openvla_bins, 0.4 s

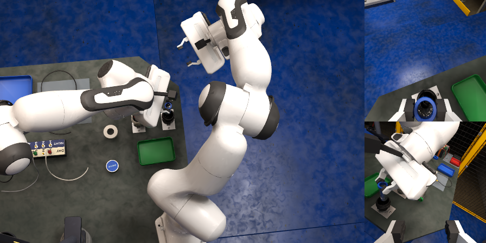R 11 -226 1764, -86 49 14, -50 -87 -5, 50. L -51 -55 1795, 67 39 63, -25 92 -30, 25. Camera 1821, 4 -33 -94

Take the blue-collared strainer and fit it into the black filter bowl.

128 128 128 128 128 128 160 129 130 131 123 122 124 3
